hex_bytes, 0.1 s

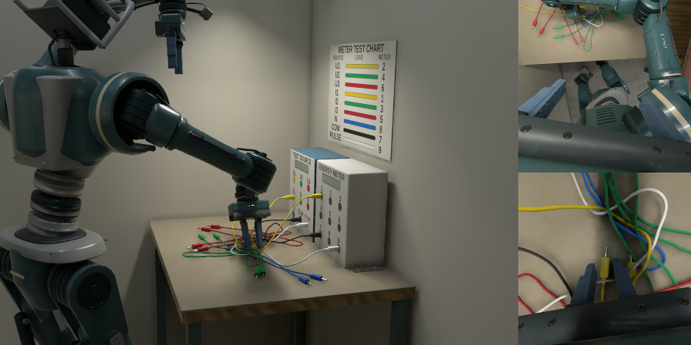R -10 505 1585, 15 91 -38, -93 0 -37, 26. L -210 13 1498, 5 99 -14, 1 -14 -99, 110. Base. Camera 520, 0 19 98, 100 -1 0

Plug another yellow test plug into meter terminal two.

800800800800800800C3F800800800800800800000800800800
